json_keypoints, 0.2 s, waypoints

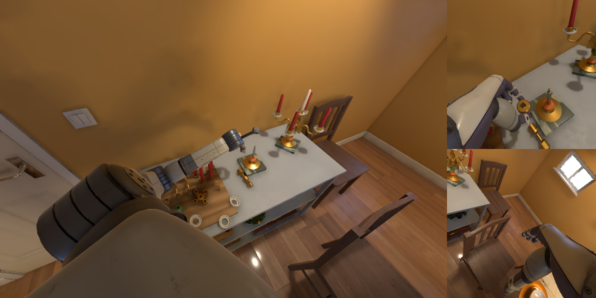R 488 -390 1321, 0 0 -100, 100 0 0, 96, tips 15 -12 123, 21 106 124, 4 106 125, -13 107 122, -28 104 102. L 605 369 998, 33 -22 -92, -58 -82 -1, 14, tips 15 -27 124, 15 -66 125, 7 -45 63, -10 -42 56, -22 -41 51. Base. Head 42 47. Camera 109 54 1606, 51 46 -73, 67 -74 0
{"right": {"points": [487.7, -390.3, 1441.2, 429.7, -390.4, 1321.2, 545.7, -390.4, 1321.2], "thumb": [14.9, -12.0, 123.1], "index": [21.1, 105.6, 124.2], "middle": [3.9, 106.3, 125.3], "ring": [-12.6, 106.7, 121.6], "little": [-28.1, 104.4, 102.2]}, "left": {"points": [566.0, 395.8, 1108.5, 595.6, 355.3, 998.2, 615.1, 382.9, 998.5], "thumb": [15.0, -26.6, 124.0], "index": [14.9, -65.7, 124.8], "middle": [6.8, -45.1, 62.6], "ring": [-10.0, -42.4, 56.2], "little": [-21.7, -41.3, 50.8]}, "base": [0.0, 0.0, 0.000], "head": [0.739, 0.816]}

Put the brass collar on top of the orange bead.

{"right": {"points": [487.5, -390.6, 1441.0, 429.6, -390.6, 1321.0, 545.6, -390.6, 1321.0]}, "left": {"points": [628.1, 390.7, 1115.2, 655.4, 349.5, 1005.5, 669.7, 363.5, 1005.5], "thumb": [16.2, -42.8, 119.9], "index": [17.3, -50.7, 120.4], "middle": [6.8, -45.1, 62.5], "ring": [-10.1, -42.6, 55.9], "little": [-21.2, -40.9, 51.6]}}
